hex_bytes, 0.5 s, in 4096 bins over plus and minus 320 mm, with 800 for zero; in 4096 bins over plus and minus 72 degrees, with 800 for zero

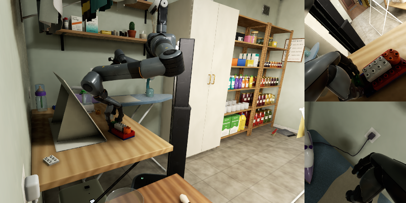R -353 163 1559, -1 100 0, -67 0 74, 43, tips 17 17 123, 26 76 125, 6 76 125, -13 40 66. L -172 302 819, 0 100 -1, -71 -1 -71, 31, tips 16 -21 124, 25 -69 125, 6 -68 125, -13 -42 57. Base. Camera 347, 1 23 97, 100 -5 0

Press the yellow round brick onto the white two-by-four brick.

8008008008008008008D58008008008008008008008008008008008007977E871B80A7F67C97D980682B8008087BF8008007C180080080A834800800800
